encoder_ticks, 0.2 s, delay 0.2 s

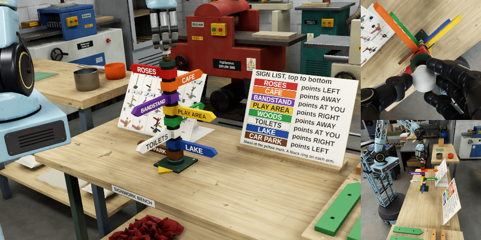R joints -60 21 -55 110 20 59 111, 608 142 460, 0 0 -100, -42 -91 0, 35, tips 0 -25 175, 30 17 176, 0 33 180, -30 17 176. Torso joints 585. Base. Camera -79 -1100 711, 47 81 -36, 85 -53 -7
1366,2288,1421,3305,2276,2715,3312,35,0,-25,175,30,17,176,0,33,180,-30,17,176,585,0,0,2048

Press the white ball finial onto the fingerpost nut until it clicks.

1368,2291,1423,3310,2278,2709,3310,20,0,-16,172,30,18,176,0,17,175,-30,18,176,585,0,0,2048
